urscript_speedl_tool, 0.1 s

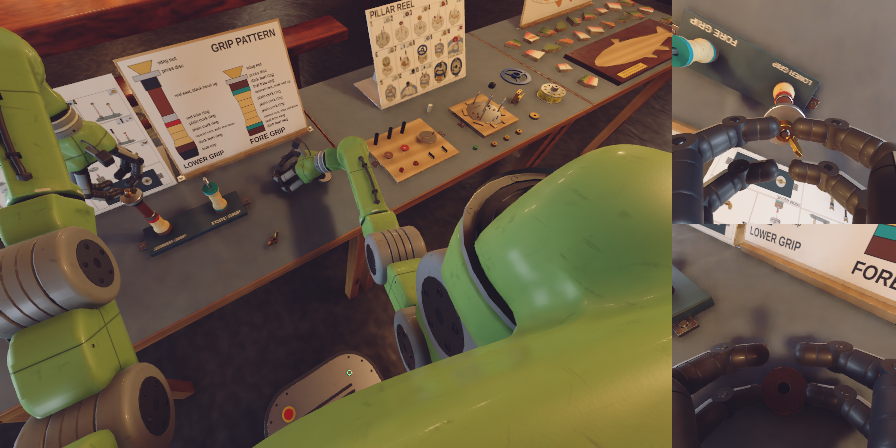R -168 634 581, -84 50 21, 24 0 97, 16, tips 18 -17 128, 18 15 127, -18 23 130, -18 -24 130. L -444 453 376, -1 100 0, -55 0 -84, 8, tips 18 12 131, 18 -11 130, -18 -12 130, -18 12 131. Base. Camera 1453, 0 85 53, 100 0 0

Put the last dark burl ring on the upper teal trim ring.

speedl(in_tool([0.014, 0.000, -0.007, 0.00, 0.00, 0.00]), a=5) # right
rq_move(223) # right
set_thumb([0.000, 0.000, 0.000]) # right
set_index([0.000, 0.000, 0.000]) # right
set_middle([0.000, 0.000, 0.000]) # right
set_ring([0.000, 0.000, 0.000]) # right
speedl(in_tool([0.001, 0.001, -0.004, -0.03, -0.02, -2.04]), a=5) # left
rq_move(239) # left
set_thumb([0.000, 0.000, 0.000]) # left
set_index([0.000, 0.000, 0.000]) # left
set_middle([0.000, 0.000, 0.000]) # left
set_ring([0.000, 0.000, 0.000]) # left
set_base([0.000, 0.000, 0.00])
